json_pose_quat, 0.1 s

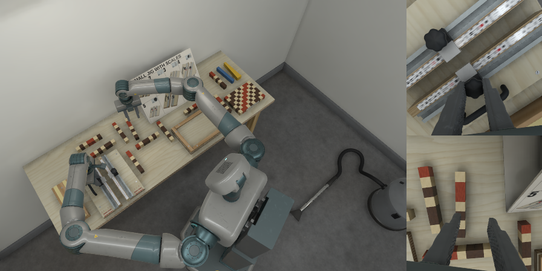R 757 -195 127, 0 0 -100, -57 -83 0, 44. L 698 191 75, 0 0 -100, -67 74 0, 27. Base. Camera 10 328 1472, 23 -42 -88, -85 -52 2
{"right": {"position": [0.757, -0.195, 0.127], "rotation": [0.000, 0.955, -0.296, 0.002], "gripper": 0.044}, "left": {"position": [0.698, 0.191, 0.075], "rotation": [0.000, 0.358, -0.934, -0.002], "gripper": 0.027}, "base": [0.000, 0.000, 0.000]}

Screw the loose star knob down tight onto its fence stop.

{"left": {"position": [0.698, 0.190, 0.074], "rotation": [0.004, 0.026, -1.000, -0.001], "gripper": 0.020}}
